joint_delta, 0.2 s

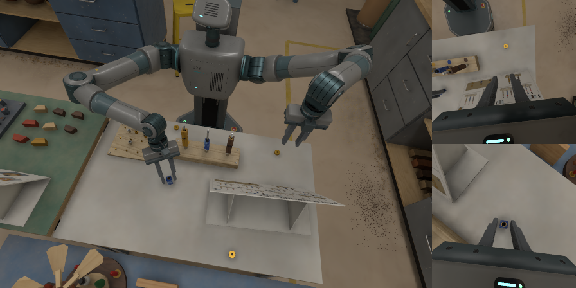R joints 105 32 -94 107 -93 74 46, 651 -76 862, 34 19 -92, 50 -86 0, 36. L joints 148 48 -121 92 -54 103 39, 524 359 1085, 0 0 -100, -1 100 0, 36. Torso joints 484. Base. Camera 998 110 1756, -52 -2 -85, -15 99 7

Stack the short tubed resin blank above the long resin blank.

R495501497503493496504500 B500500500
